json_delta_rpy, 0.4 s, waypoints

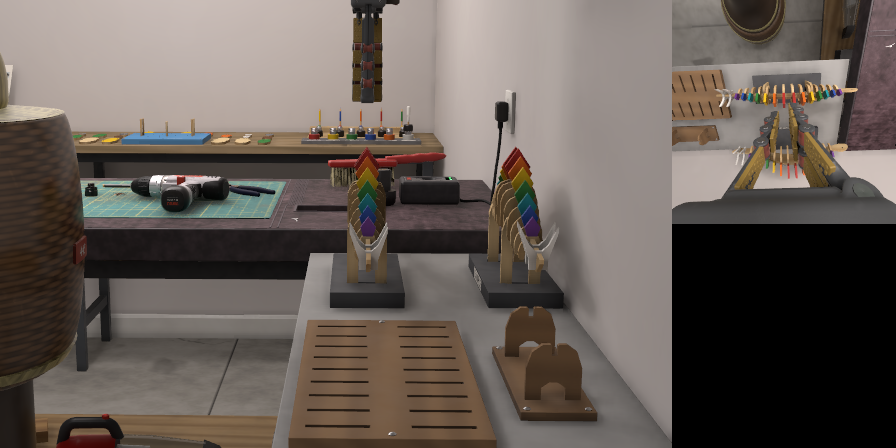R 598 212 294, 0 0 -100, 3 100 0, 16. Camera 527 -1311 382, 2 98 -19, 100 -2 0

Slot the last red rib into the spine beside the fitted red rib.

{"arm": {"position": {"x": 0.5, "y": 0.4, "z": 47.1}, "rotation": {"roll": -0.1, "pitch": -0.1, "yaw": -0.1}, "grip": 0.50}}
